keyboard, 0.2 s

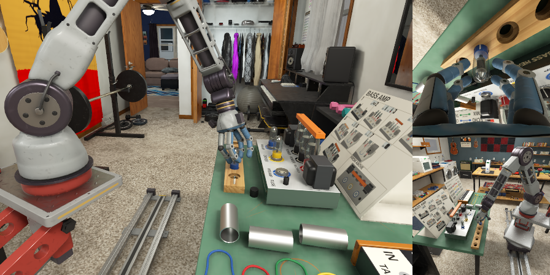R 108 321 717, 27 92 -27, 69 1 73, 39, tips 18 -27 147, 18 28 147, -18 27 147, -18 -27 147. Camera 391, 0 34 94, 100 -1 0

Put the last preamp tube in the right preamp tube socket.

> r2 w1 k5 q3 l5 x1
